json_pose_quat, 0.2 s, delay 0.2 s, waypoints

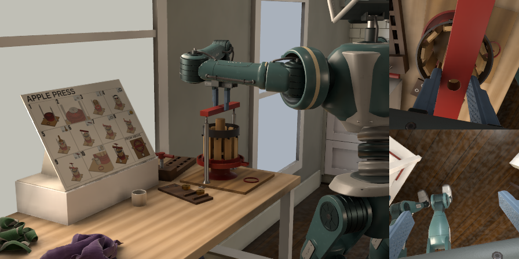R 370 -294 275, 1 1 -100, 0 -100 -1, 110. L 475 291 270, 0 0 -100, -78 -63 0, 33. Base. Camera -1296 1006 601, 92 -32 -21, -33 -94 0
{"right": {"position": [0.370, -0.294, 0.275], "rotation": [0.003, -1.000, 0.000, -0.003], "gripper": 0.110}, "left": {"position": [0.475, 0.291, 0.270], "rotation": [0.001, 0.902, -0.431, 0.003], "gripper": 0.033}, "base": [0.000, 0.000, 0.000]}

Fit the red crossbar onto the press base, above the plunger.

{"right": {"position": [0.371, -0.295, 0.276], "rotation": [0.000, -1.000, 0.000, 0.000]}, "left": {"position": [0.475, 0.291, 0.260], "rotation": [0.000, 0.902, -0.431, 0.001], "gripper": 0.000}}
